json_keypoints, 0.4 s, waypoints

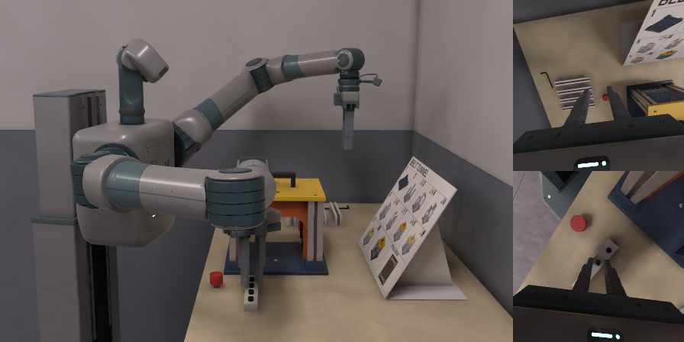R 395 -117 36, -1 0 -100, 74 67 -1, 26. L 565 450 278, 0 0 -100, 21 -98 0, 42. Base. Camera 720 -1487 580, -22 96 -20, 97 22 0
{"right": {"points": [396.1, -117.2, 156.2, 378.0, -132.8, 36.3, 412.4, -101.6, 36.1]}, "left": {"points": [564.8, 450.0, 397.6, 571.1, 419.7, 277.6, 558.2, 480.1, 277.6]}, "base": [0.0, 0.0, 0.000]}

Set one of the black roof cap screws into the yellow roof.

{"right": {"points": [395.3, -117.0, 150.7, 377.7, -132.8, 30.8, 411.9, -101.6, 30.7]}, "left": {"points": [564.7, 450.0, 397.7, 571.0, 419.7, 277.7, 558.0, 480.1, 277.7]}}
